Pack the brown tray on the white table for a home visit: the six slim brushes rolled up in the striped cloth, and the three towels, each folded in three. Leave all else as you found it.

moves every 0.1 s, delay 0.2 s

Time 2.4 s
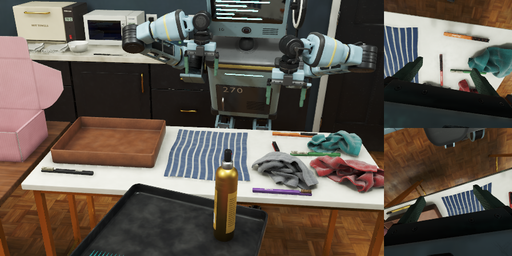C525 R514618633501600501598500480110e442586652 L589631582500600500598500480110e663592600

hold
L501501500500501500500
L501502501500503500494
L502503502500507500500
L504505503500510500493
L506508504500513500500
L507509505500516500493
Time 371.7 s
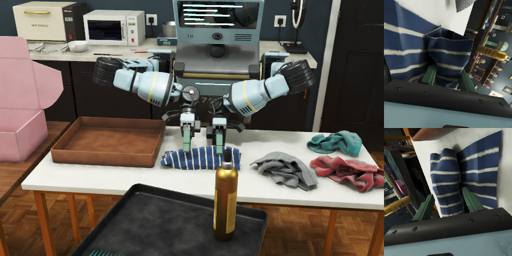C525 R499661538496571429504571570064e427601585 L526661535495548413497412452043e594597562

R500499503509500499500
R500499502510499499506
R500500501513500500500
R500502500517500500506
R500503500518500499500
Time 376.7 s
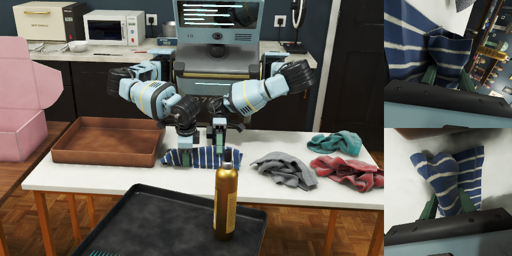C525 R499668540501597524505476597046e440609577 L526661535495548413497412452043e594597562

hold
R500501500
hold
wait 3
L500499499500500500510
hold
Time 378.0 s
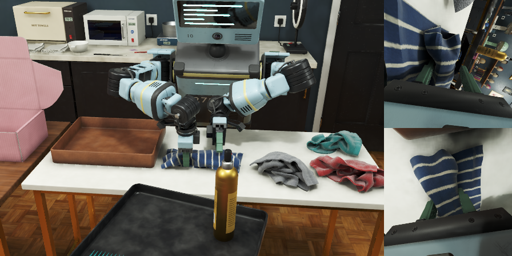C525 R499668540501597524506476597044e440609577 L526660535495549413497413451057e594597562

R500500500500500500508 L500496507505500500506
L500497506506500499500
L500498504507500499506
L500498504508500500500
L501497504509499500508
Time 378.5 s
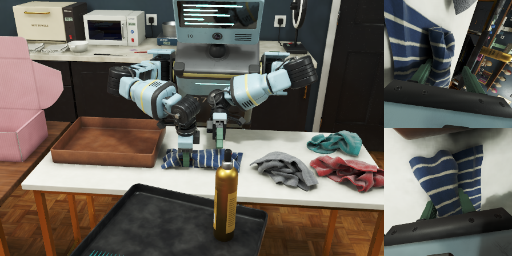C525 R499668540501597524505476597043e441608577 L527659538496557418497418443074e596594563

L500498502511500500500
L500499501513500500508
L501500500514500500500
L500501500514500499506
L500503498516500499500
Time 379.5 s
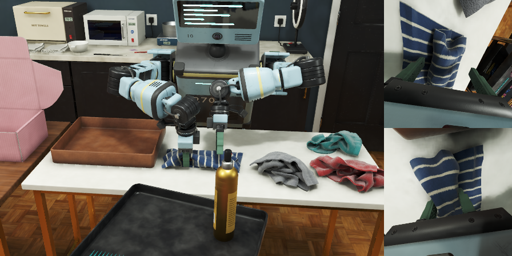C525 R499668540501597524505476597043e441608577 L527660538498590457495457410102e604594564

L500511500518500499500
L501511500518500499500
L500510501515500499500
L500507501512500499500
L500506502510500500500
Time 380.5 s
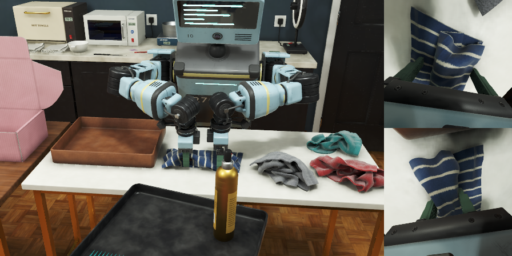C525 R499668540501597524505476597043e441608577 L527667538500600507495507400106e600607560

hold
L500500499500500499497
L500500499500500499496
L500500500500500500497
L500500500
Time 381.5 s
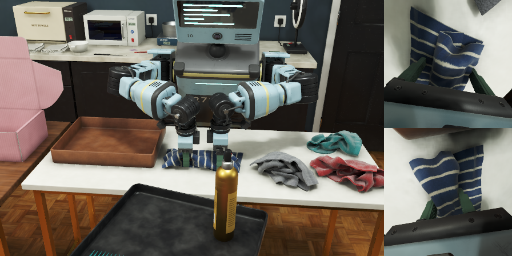C525 R499668540501597524505476597043e441608577 L527668538501600507495507400094e599607560

hold
hold
L500500500500500500497
hold
L500501500500500500497
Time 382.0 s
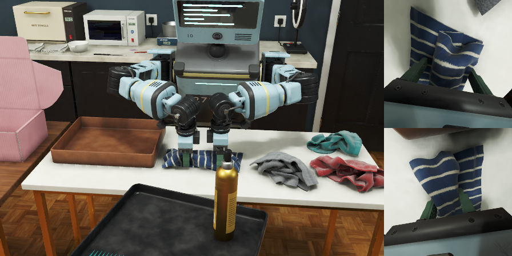C525 R499668540501597524505476597043e441608577 L527668538501600507495507400088e599607560

hold
L500500500500500500497
hold
L500500500500500500497
hold
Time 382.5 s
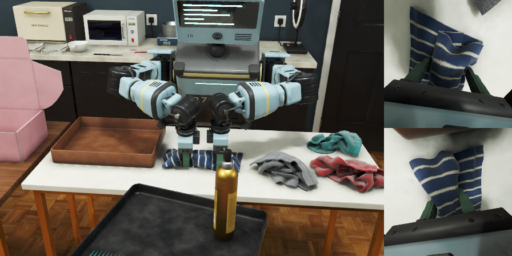C525 R499668540501597524505476597043e441608577 L527668538501600507495507400082e599607560

L500500500500500500497
hold
L500500500500500500497
hold
L500501500500500500497
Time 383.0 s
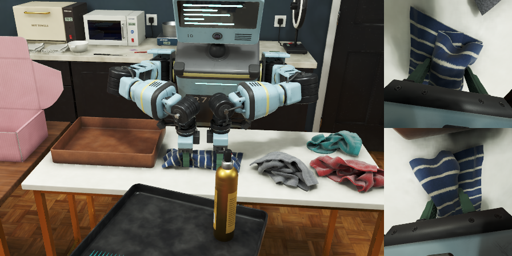C525 R499668540501597524505476597043e441608577 L527668538501600507495507400073e599607560

hold
L500500501500500500497
hold
hold
L500500500500500500497
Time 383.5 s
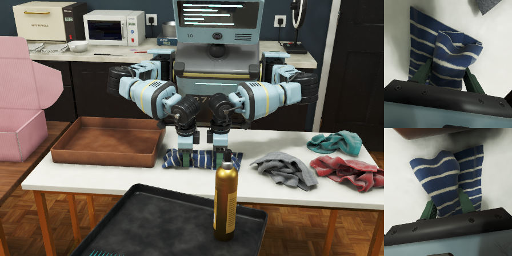C525 R499668540501597524505476597043e441608577 L527668538501600507495507400067e599607560

hold
L500500500500500500497
hold
L500500500500500500497
hold
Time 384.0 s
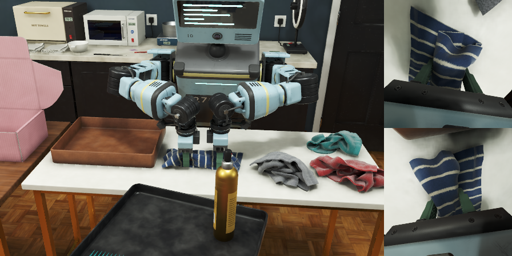C525 R499668540501597524505476597043e441608577 L527668538500600507495507400061e599607560

L500500500500500500497
hold
L500501500500500500497
hold
L500500500500500500497
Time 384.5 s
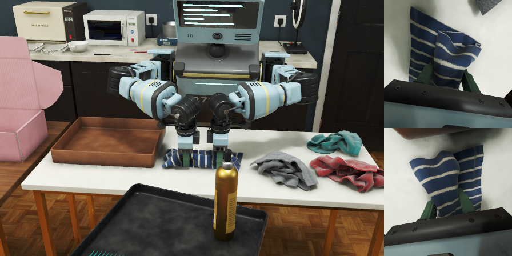C525 R499668540501597524505476597043e441608577 L527668538500600507495507400052e599607560

hold
L500500500500500500497
hold
L500500500500500500497
hold
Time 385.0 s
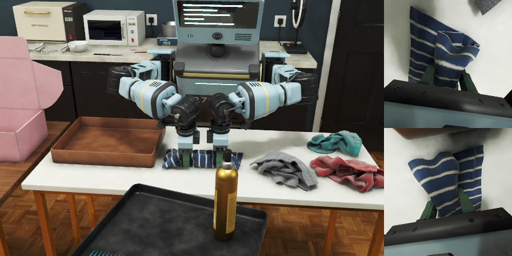C525 R499668540501597524505476597043e441608577 L527668538500600507495507400047e599607560

L500500499500500500497
hold
L500501500500500500497
hold
hold
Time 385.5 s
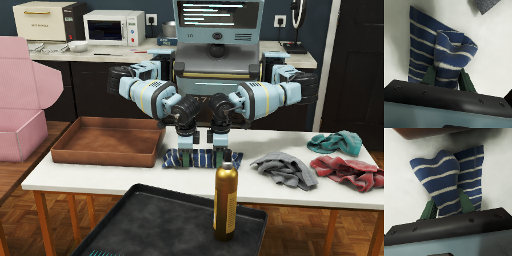C525 R499668540501597524505476597044e441608577 L527668538500600507494507400042e599607560

hold
hold
R500500500499500500500 L500500500499500500500
R500500499494500500500 L500499499495500500500
R500499499489500500500 L500497498490500501500
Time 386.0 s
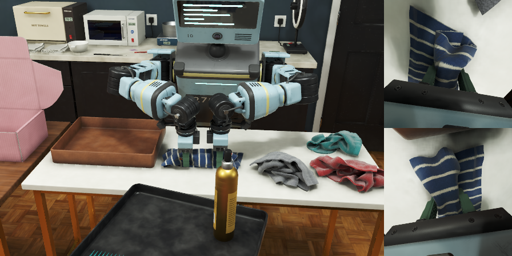C525 R499668540501597524505476597044e441608577 L527668538500600506494506400042e599607560

R500498499486500501500 L500496498486499501500
R500498498485500501500 L500496498485499501500
R500499498485499501500 L499497499485500501500
R500499498485499500508 L499496498485500501500e503488503
R500498499486500500500 L500496498487500500500e502488503
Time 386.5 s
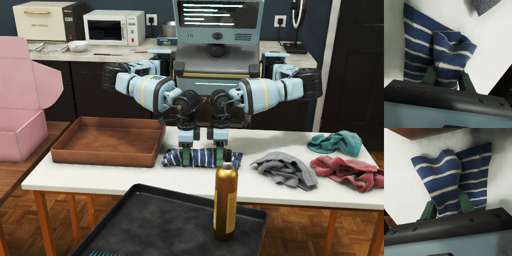C525 R499667539500600502506498600043e436605580 L527667537499599485495484401042e602604561

R500498499487500501500 L500496498488500500500e500492502
R500497499488500501500 L500497498488500500500e499492502
R500498499488500501500 L500497498489500501500
R500498499488500500500 L500497498489500501500
R500498499488499500500 L500497498488499501500
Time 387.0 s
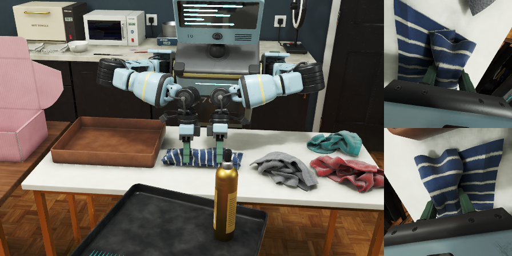C525 R499666538499597477505523597043e431602583 L527665536498592461495461408042e603599562

R500497499488499501500 L500497498488499500500
R500497499487500501500 L500497498488500500500
R500498499487500501500e499495502 L500497498488500501500
R500498499487500501500 L500497498488499501500
R500497499487500501500 L500497498487499501500
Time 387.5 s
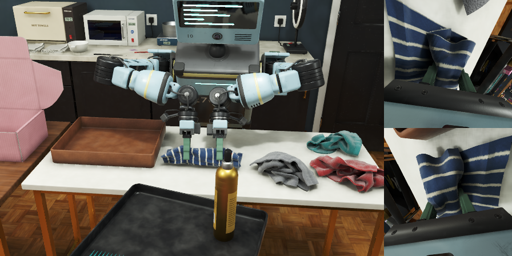C525 R499665537498589454505546589043e428600584 L527664535497581442495442419042e602596563

R500498499487500501500 L499497498487500500500
R500498498487500501500 L500497498487500500500
R500499498487499501500 L500497498487499501500e490498500
R499499498486499501500 L500497498486499501500
R499498498486500501500 L500497498486500501500
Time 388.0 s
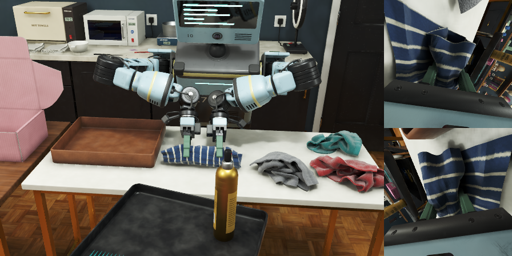C525 R499664536496575434504566575043e428600585 L526663534496565424496424435041e599596563

R499499499488500501500e505503497 L500497499489500501500
R500499500491500501500 L500499499492499500500
R500499500495500500500 L500499499
hold
L500499500500500501500
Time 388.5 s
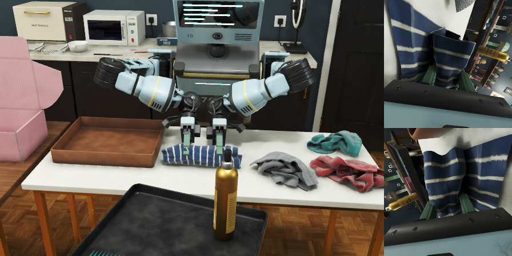C525 R499663535496559420503580559043e429602583 L526662534495549413497413451041e594596562

hold
L500500500
hold
hold
hold
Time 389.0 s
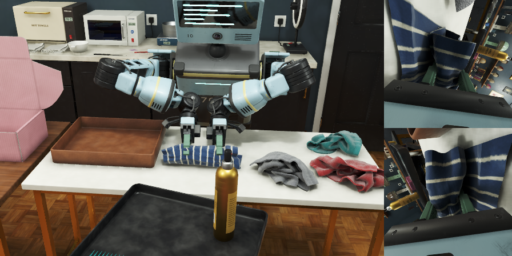C525 R499663535496559419503581559043e429602583 L526662534495549413497413452041e594597562

hold
hold
hold
hold
hold
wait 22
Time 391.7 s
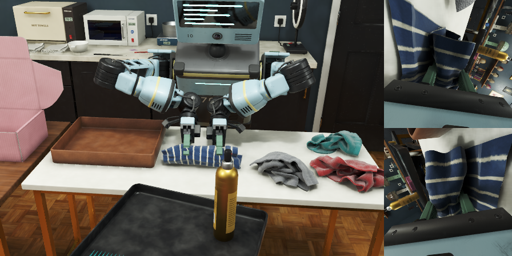C525 R499663535496559419503581559043e429602583 L526662534495549413497413451041e594597562

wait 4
R500499500500500500510
R500498500
R500497499
R500498499500500500506
R500497502501500500500
R500496506503500500506
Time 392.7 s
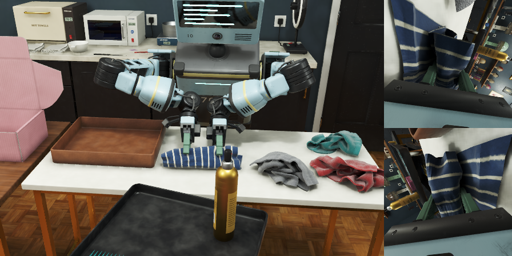C525 R499662535496559419504581559058e429602583 L526661534495549413498413451041e594597562

R501495507505500500500
R501496507506500500509
R500497506508500500500
R500497504510500499508
R500498503511500499500
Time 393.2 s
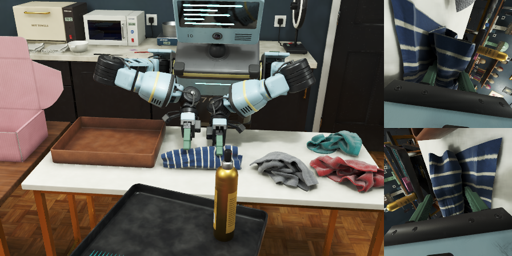C525 R499660538496565424503576565074e429600584 L526662534495549413498413451041e594597562

R500499502512500500507
R500500501514500500500e501493502
R500501500517500499507
R500502500518500499500
R500502499519500499500
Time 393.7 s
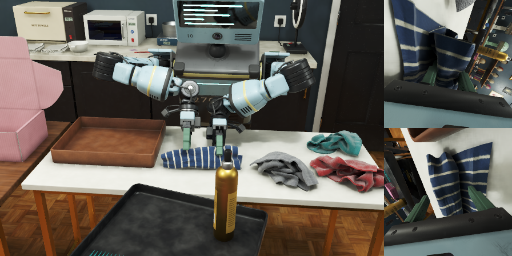C525 R499660539496581442504558581095e427597586 L526662534495549413498413451041e594597562

R501502499519500499500
R500502500518500499504
R500503501518500499500e508502495
R500503501518500499500
R500502500518500499500
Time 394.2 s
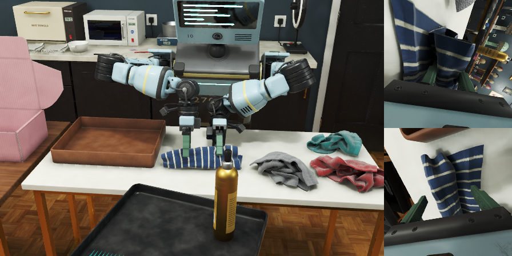C525 R499661539498596473505527596100e429598585 L526662534495549413498413451041e594597562

R500502500518500499500
R500502501519500499500
R500501501518500499500
R500500501518500499500
R500500501517500500497
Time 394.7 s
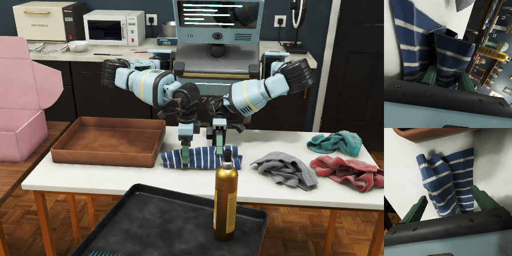C525 R499662539501600508505492600100e435602580 L526662534495549413498413451041e594597562

R500500501517500500500e519508492
R500500501517500499500
R500500500515500499500
R500500500512500500497
R500500500511500500500
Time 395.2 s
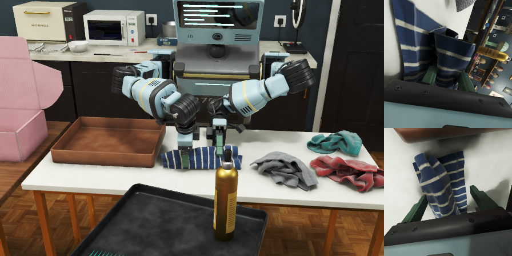C525 R499662540503592540505460592097e445607576 L526662534495549413498413451041e594597562

R500500500511500500497
R500502500507500500500
R500504500504500500497
R499504499
R500503499500500500497
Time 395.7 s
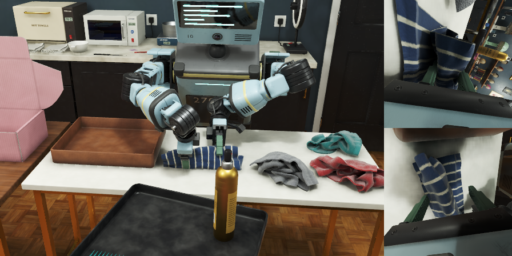C525 R499662540503583555504445583088e453612573 L526662534495549413498413451041e594597562

R500503500
R500503500500500500497
hold
R500502500500500500497
R500503500
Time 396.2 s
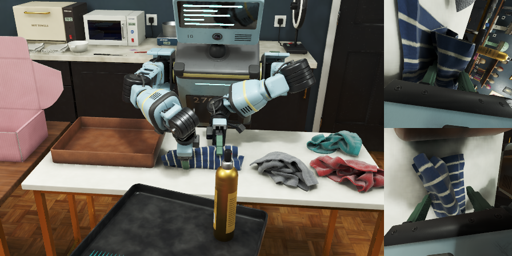C525 R499663540503583556504444583082e454613573 L526662534495549413498413451041e594597562

R500503500500500500497
R500504500
R500504500500500500497
R500505500
R500505501501500500497
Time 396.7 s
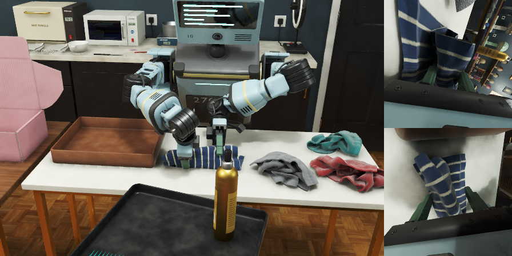C525 R499664539503583555504445583072e454614573 L526661534495549413498413451041e594597562

hold
R500504501501500500497
hold
R500503501501500500497
hold
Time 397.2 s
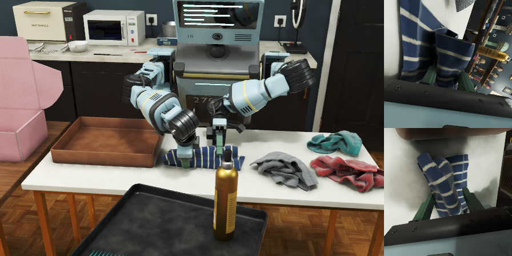C525 R499664539503583555505445583065e454614573 L526662534495549413498413451041e594597562

R500502501501500500497
hold
R500502501500500500497
Re500497500
R500501501500500500497
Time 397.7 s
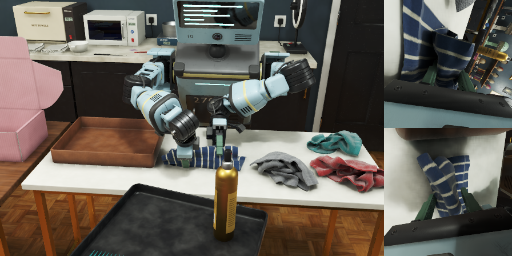C525 R499665539503583556505444583055e454614573 L526662534495549413498413451041e594597562

hold
R500500500501500499497
hold
R500499500500500500497
hold
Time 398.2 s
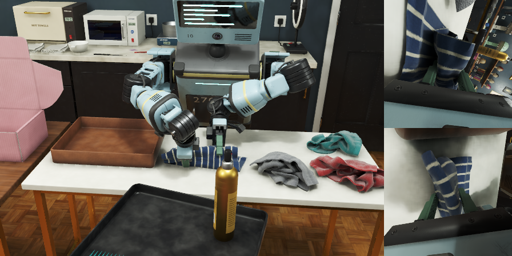C525 R499665540503583556504444583049e454614573 L526662534495549413498413451041e594597562

R500500500500500500497
hold
R500500500500500500497
hold
R500500500500500500497
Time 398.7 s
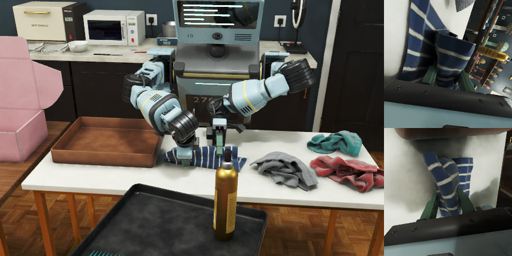C525 R499665540503583556504444583040e454614573 L526662534495549413498413451041e594597562

hold
R500500500500500500497
hold
hold
hold
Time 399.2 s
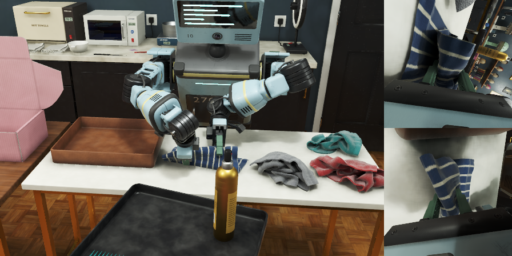C525 R499665540503583556504444583035e454614573 L526662534495549413498413451041e594597562

hold
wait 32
R501499501500500500509 L500499499500500500505
R501498502500500500518 L500498499500500500510
R500497502 L500497499
R499496501500500500504 L500497500500500500504
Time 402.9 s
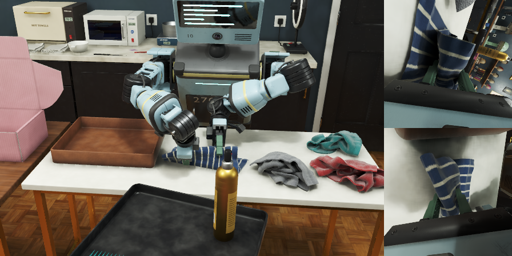C525 R499665540503583556505444583039e454613573 L526661534495549413498413451041e594597562

R500494498498500500500 L501497503502500500500
R500492496496500500504 L501497506504500500505
R500491495496500500500 L500497507504500500500
R499490495495500500500 L499497508504500499506
R500490497491500501500 L500497507506500499500
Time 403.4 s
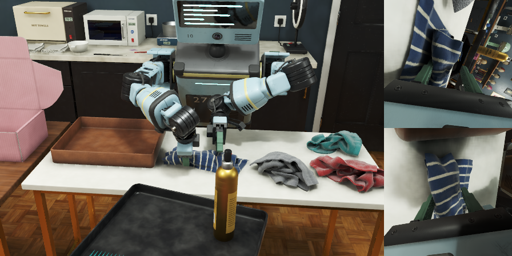C525 R499662539503585553504447584060e453612573 L527660535495551414498414449060e595595563

R500491499488500501500 L501497506508500500506
R500491500487500500500 L500496506508500500500
R500491501486500500497e482483508 L500496505509500500500e506493503
R500490504485500501496 L500497504511500500500
R500491507485500501500 L501496504513500499504
